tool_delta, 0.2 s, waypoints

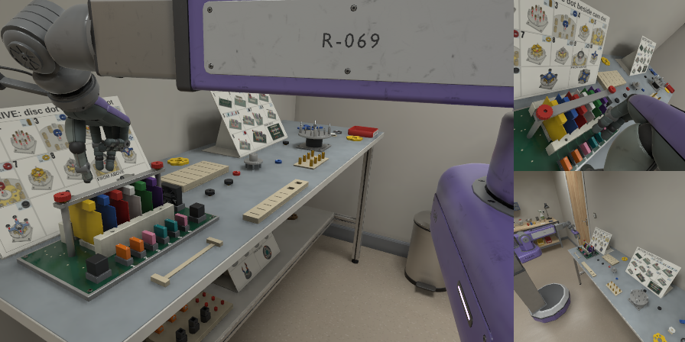R -263 190 566, -2 100 0, 7 0 100, 42, tips 15 19 121, 24 76 123, 6 76 123, -9 31 74, -18 31 66. Base. Camera 394, 1 32 95, 100 -2 0

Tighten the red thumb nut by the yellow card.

R473489493500499500499t500500500i500500500m500501500r500501502l500501502
